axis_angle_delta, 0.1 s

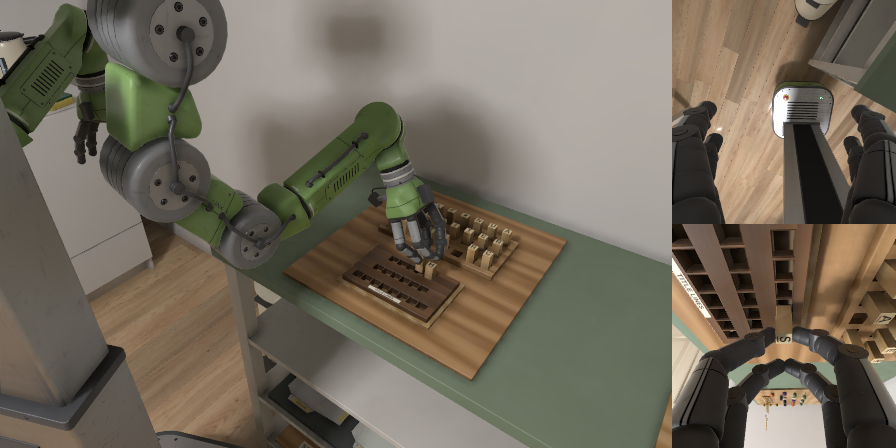R 328 -507 81, -21 -44 -87, 91 -42 0, 12, tips 18 -13 147, 18 14 147, -18 6 146, -18 -6 146. L 359 148 192, 0 0 -100, 0 -100 0, 126, tips 18 74 147, 18 -74 147, -18 -74 147, -18 74 147. Base. Camera -405 -518 665, 79 21 -58, 24 -97 -2

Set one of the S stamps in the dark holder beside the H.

right position: 0.0 0.0 -0.7; gripper: 0.0; thumb: 0.0 0.6 -0.2; index: 0.0 -1.0 -0.4; middle: 0.0 -0.6 -0.3; ring: 0.0 0.6 -0.3
left position: 0.0 0.0 0.0; rotation: -0.42 -0.91 0.00 0.1
base: 0.0 0.0 0.0
